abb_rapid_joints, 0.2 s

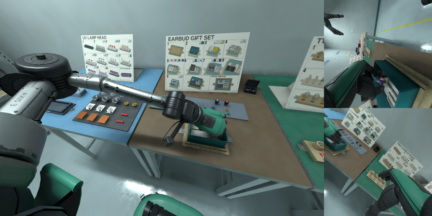R joints 92 135 -57 132 119 -67 -10, 302 -422 235, 0 0 -100, 98 21 0, 96, tips 15 -12 123, 21 106 124, 4 106 125, -13 107 122, -28 104 102. L joints 106 44 -109 126 53 -28 -13, 450 -37 54, 59 -16 -79, 23 97 -2, 9, tips 15 -30 125, 15 -63 126, 6 -44 74, -10 -40 66, -21 -39 59. Torso joints 181. Base. Camera 170 32 425, 62 30 -72, 36 -93 -8
T_ROB_R: MoveAbsJ [92.1,134.6,-57.0,132.5,119.4,-67.4,-10.1], vmax, fine, tool0;
T_ROB_R: g_MoveTo 96.0;
T_ROB_R: Set_thumb [15.1,-12.1,123.1];
T_ROB_R: Set_index [21.1,105.7,124.2];
T_ROB_R: Set_middle [4.0,106.4,125.3];
T_ROB_R: Set_ring [-12.5,106.8,121.6];
T_ROB_R: Set_little [-28.1,104.4,102.2];
T_ROB_L: MoveAbsJ [106.1,43.7,-108.5,125.8,53.4,-28.4,-12.9], vmax, fine, tool0;
T_ROB_L: g_MoveTo 8.5;
T_ROB_L: Set_thumb [14.9,-30.0,124.9];
T_ROB_L: Set_index [15.3,-63.3,125.6];
T_ROB_L: Set_middle [6.1,-43.7,74.4];
T_ROB_L: Set_ring [-9.9,-40.0,65.8];
T_ROB_L: Set_little [-21.5,-39.4,59.4];
Set_torso [180.5];
Set_base [0.0,0.0,0.0];

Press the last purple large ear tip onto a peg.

T_ROB_R: Set_thumb [14.9,-12.0,123.1];
T_ROB_R: Set_index [21.1,105.6,124.3];
T_ROB_R: Set_middle [3.9,106.3,125.3];
T_ROB_R: Set_ring [-12.6,106.7,121.6];
T_ROB_R: Set_little [-28.2,104.3,102.2];
T_ROB_L: MoveAbsJ [105.7,43.7,-108.5,125.7,52.7,-28.4,-12.7], vmax, fine, tool0;
T_ROB_L: g_MoveTo 8.7;
T_ROB_L: Set_thumb [15.2,-30.0,124.7];
T_ROB_L: Set_index [15.2,-63.1,125.6];
T_ROB_L: Set_middle [6.0,-43.7,73.8];
T_ROB_L: Set_ring [-9.9,-39.9,65.8];
T_ROB_L: Set_little [-21.3,-39.4,59.4];
Set_base [-0.1,0.0,0.0];
